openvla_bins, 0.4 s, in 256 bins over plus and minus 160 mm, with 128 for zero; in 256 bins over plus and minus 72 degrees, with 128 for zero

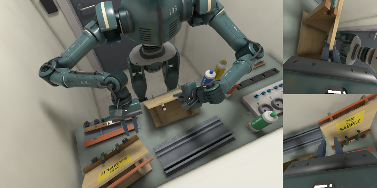R -37 142 591, 22 88 41, -95 29 -11, 26. L 171 15 743, -46 7 89, -32 -94 -9, 9. Base. Camera 842, -10 -51 -86

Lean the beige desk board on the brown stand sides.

128 128 128 128 128 128 61 128 130 128 128 128 128 0 128 128 128
